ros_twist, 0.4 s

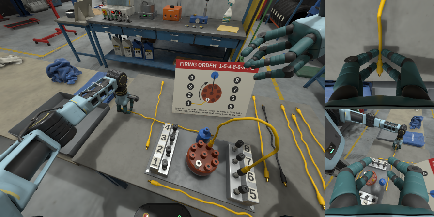R 403 -214 439, 0 81 -58, 100 0 0, 34, tips 18 -25 131, 19 25 131, -19 25 131, -19 -25 131. L 601 203 40, 1 1 -100, -95 30 0, 4, tips 18 11 129, 19 -9 129, -19 -12 130, -19 12 130. Base. Head 0 49. Camera 133 -1 590, 66 0 -75, 0 -100 0

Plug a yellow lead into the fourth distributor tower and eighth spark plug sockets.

right_twist: {linear: {x: 0.051, y: 0.029, z: -0.144}, angular: {x: -0.44, y: 0.01, z: -0.08}}
right_gripper: {position: 0.034}
right_thumb: {thumb_x: 0.000, thumb_y: 0.000, thumb_z: 0.000}
right_index: {index_x: 0.000, index_y: 0.000, index_z: 0.000}
right_middle: {middle_x: 0.000, middle_y: 0.000, middle_z: 0.000}
right_ring: {ring_x: 0.000, ring_y: 0.000, ring_z: 0.000}
left_twist: {linear: {x: -0.062, y: 0.016, z: 0.007}, angular: {x: -0.08, y: 0.02, z: 0.41}}
left_gripper: {position: 0.000}
left_thumb: {thumb_x: 0.000, thumb_y: 0.000, thumb_z: 0.000}
left_index: {index_x: 0.000, index_y: 0.000, index_z: 0.000}
left_middle: {middle_x: 0.000, middle_y: 0.000, middle_z: 0.000}
left_ring: {ring_x: 0.000, ring_y: 0.000, ring_z: 0.000}
cmd_vel: {linear: {x: 0.000, y: 0.000}, angular: {z: 0.000}}
head: {pan: 0.00, tilt: 0.00}
